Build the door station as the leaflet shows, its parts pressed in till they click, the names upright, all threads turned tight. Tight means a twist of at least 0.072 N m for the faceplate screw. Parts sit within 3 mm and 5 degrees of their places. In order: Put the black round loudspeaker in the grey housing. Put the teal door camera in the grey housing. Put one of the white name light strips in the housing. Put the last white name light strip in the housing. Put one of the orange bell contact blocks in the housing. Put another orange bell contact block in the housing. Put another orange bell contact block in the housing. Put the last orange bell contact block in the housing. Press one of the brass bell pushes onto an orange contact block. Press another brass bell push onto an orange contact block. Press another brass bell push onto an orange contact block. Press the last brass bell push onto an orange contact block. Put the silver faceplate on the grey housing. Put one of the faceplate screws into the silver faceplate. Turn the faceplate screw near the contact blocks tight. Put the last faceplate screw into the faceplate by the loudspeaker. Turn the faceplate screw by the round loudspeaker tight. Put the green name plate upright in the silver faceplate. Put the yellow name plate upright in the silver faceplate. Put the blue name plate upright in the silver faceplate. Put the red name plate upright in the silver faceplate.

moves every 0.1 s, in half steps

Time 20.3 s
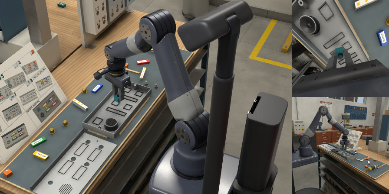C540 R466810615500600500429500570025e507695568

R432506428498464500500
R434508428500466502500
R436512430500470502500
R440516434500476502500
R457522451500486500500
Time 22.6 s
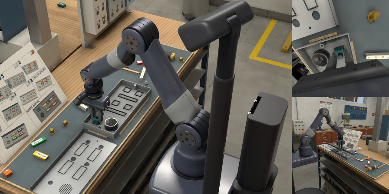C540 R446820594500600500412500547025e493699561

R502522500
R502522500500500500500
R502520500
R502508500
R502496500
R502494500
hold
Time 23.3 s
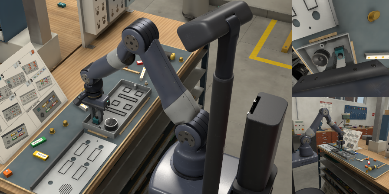C540 R446820594500600500412500547025e493699560

hold
R502494500500500500510
R502494500500500500509
R502496500
hold
hold
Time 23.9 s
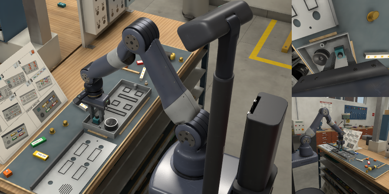C540 R446819594500600500412500547034e493698560

R502498500
R502488500500502500500
R500468502500504500500
R496458508500516500500
R489458515500538500500
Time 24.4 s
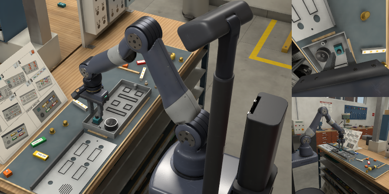C540 R445812595500600500417500556034e496696559

R480468525500558500500
R474484532500574500500
R472498536500582500500
R472502538500586500500
R472502538500586500500
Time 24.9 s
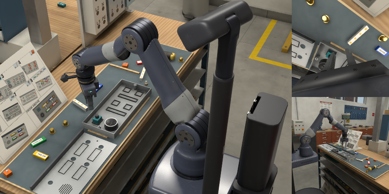C540 R438809605500600500476500597034e493700563

R472502536500584500500
R472504536502586500500
R474504536502586500500
R472508536500584500500
R474514536500578502500
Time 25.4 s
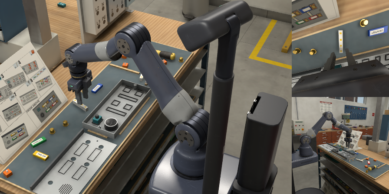C540 R429811615500600500553500585034e487708569

R478520531500558502500
R485522519500528500500
R493518510
R498508502
hold
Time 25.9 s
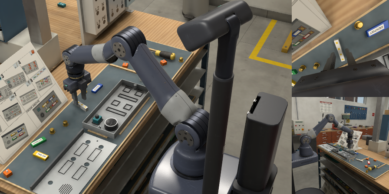C540 R426816619500600500569500573034e483714573

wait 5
R502498498
hold
hold
hold
R502508498500500500495
R502518498
R502522498
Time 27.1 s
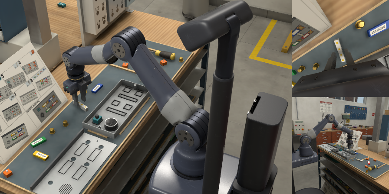C540 R426818618500600500569500573029e482714573

R502520500
R502512500
hold
hold
R502498498502500502471
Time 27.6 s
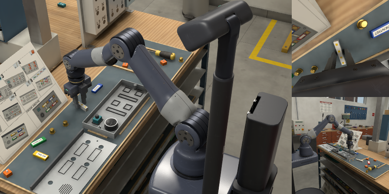C540 R426821618500600500569500573029e481716574

hold
R500498500500500500500
hold
R502496500
R506480500
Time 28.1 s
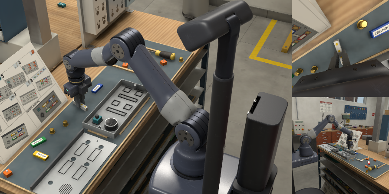C540 R426821618500600500569500573013e482716574

R514462501500498500500
R538450506500494500500
R561446514500490500500
R581456519500488500500
R591474520500486500500
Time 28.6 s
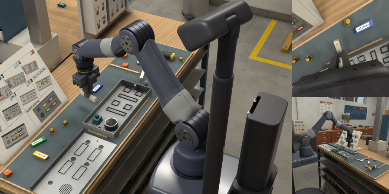C540 R438809621500600500564500577013e491706572

R597488522500486500500
R597494522500486498500
R597502520500484498500
R597510520500484500500
R591520520500488500500
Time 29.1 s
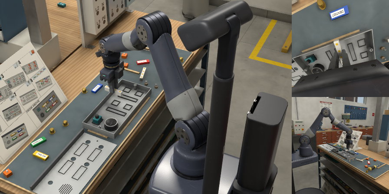C540 R464809627499600500552500586013e505699573

R579532517500490500500
R551536511
R526534506
R508520500
R502506500
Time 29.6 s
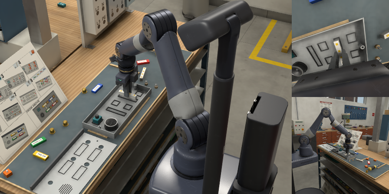C540 R477817630499600500548500588013e509700577

hold
hold
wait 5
R500502498
R500506500500498498500
R500512500
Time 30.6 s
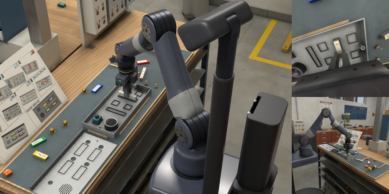C540 R476818630500600500547500588013e508700578

R500516498500500500500
R500518498
R500518498
R500520498
R500524498
hold
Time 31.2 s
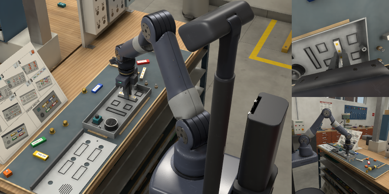C540 R476820630500600501547500588013e507701579

R500520498
R500508498
R500498498
R500494498
hold
hold
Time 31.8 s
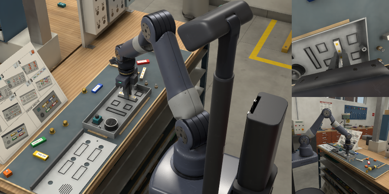C540 R476820630500600500547500588013e508701578

R500494498500500500516
hold
hold
hold
hold
R502498500
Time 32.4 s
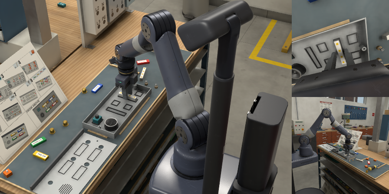C540 R476819630500600500547500588029e508701578

R502488502500502500500
R504470506500506500500
R511462523500522500500
R521464547500546500500
R530478568500566500500
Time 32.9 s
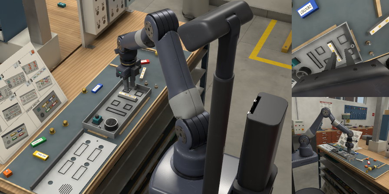C540 R479812638500600500568500574029e510700578

R535490582500580500500
R537498588500586500500
R536502590500588500500
R537506588500586500500
R537508586500584500500
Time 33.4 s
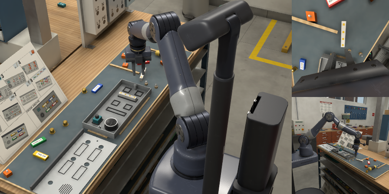C540 R489812662500600499600500502029e514710592

R530514570502564500500
R521520547502534500500
R510516525502512500500
R505506508
R502500500
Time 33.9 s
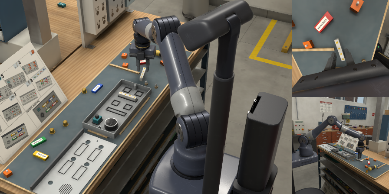C540 R493816672500600500598500478029e516718599

hold
hold
R498508498
R498518498
R500522500
R500518500
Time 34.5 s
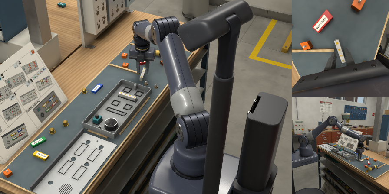C540 R493819672500600500598500478029e515719600

R500512498
hold
hold
hold
R502498498500500500471
hold
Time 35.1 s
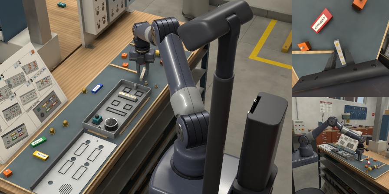C540 R493821672500600500598500478025e515720601

hold
hold
hold
hold
R498486498
R498466494500498500500
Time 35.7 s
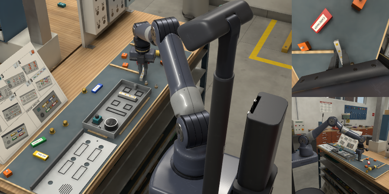C540 R493820672500600500598500478013e515720600

R492452475500486500500
R479446451500470500500
R468456428500456498500
R463476412498446498500
R460492405498442500500
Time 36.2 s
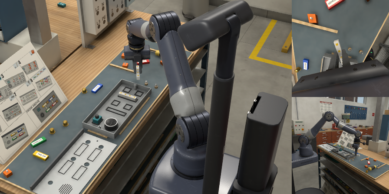C540 R486809657501600500599499510013e513707589

R458498403500442502500
R458500401500440500500
R458502401498440500500
R458504403498440500500
R458508405498440500500
